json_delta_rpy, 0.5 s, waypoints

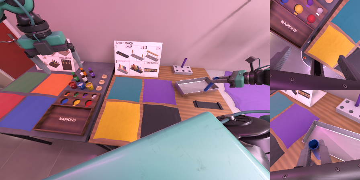R 334 -634 1025, 70 32 -64, 41 -91 -1, 19. L 514 138 1193, 0 0 -100, 0 -100 0, 110. Base. Camera 125 -28 1418, 60 -22 -77, -35 -94 0

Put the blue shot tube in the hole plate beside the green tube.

{"right": {"position": {"x": -203.2, "y": 26.5, "z": -2.8}, "rotation": {"roll": -0.7, "pitch": -0.4, "yaw": 31.6}, "grip": 0.14}, "left": {"position": {"x": -0.1, "y": 0.0, "z": 0.0}}}
